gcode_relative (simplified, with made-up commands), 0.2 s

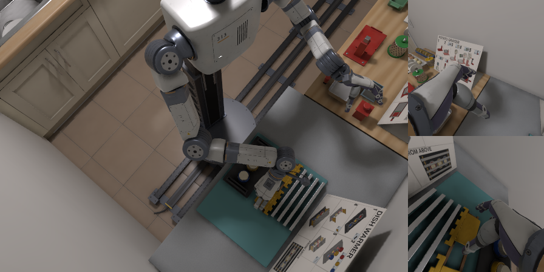R 555 -168 60, 4 -1 -100, 23 -97 2, 96, tips 15 -12 123, 24 106 124, 6 106 125, -10 40 66, -21 39 59. L 534 287 260, 59 -20 -78, -45 -89 -11, 96, tips 15 12 123, 21 -106 124, 4 -106 125, -13 -107 122, -28 -104 102. Base. Camera 650 -416 1421, -32 14 -94, 61 79 -9

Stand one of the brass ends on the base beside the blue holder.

T1 G91 G1 X1.1 Y0.2 Z-15.3 A-0.9 B3.5 C-0.1 S96.0
